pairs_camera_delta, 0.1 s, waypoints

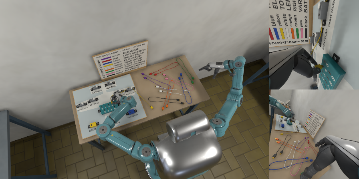R 541 -120 1271, -26 53 81, -85 -52 7, 72, tips 15 -12 123, 16 105 124, 6 44 74. L -179 99 1383, -67 51 55, 32 86 -41, 4, tips 16 -33 124, 16 -60 126, 7 -45 65. Base. Camera 1356, -2 -43 -90

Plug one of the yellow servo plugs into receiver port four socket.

R: position x=+1 y=+0 z=+0 rotation rx=-0.3 ry=-0.1 rz=+0.3 thumb thumb_x=+0 thumb_y=+0 thumb_z=+0 index index_x=+0 index_y=+0 index_z=+0 middle middle_x=+0 middle_y=+0 middle_z=+0 | L: position x=+0 y=+2 z=+4 grip=-4 thumb thumb_x=+1 thumb_y=-8 thumb_z=-2 index index_x=+1 index_y=+7 index_z=-2 middle middle_x=+0 middle_y=+0 middle_z=+0 | base forward=+0 left=+0 turn_left=+0.0
